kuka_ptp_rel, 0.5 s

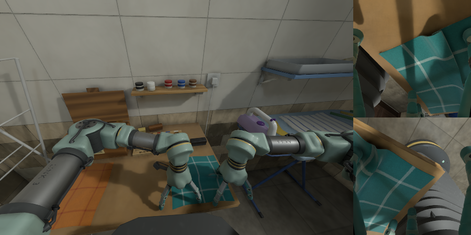R joints 90 53 -100 132 -123 101 43, 345 -229 20, -9 -1 -100, -99 -9 9, 142, tips 0 -84 146, 71 41 147, -71 41 147. L joints 87 10 -95 114 -121 101 78, 345 -28 21, -10 -1 -99, 99 9 -10, 142, tips 0 85 146, 71 -41 147, -71 -41 146. Torso joints 297. Base. Head -3 33. Camera 115 -6 532, 83 -5 -55, -6 -100 0

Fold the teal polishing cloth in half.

R: PTP_REL {A1 -0.02, A2 0.18, A3 0.01, A4 0.33, A5 -0.07, A6 0.03, A7 0.14}
R: GRIP(133.4)
R: SET_thumb({thumb_x 0.0, thumb_y 1.4, thumb_z 0.3})
L: PTP_REL {A1 -0.04, A2 -0.01, A3 0.07, A4 0.53, A5 -0.11, A6 0.09, A7 0.52}
L: GRIP(133.8)
L: SET_thumb({thumb_x 0.0, thumb_y -3.9, thumb_z 0.9})
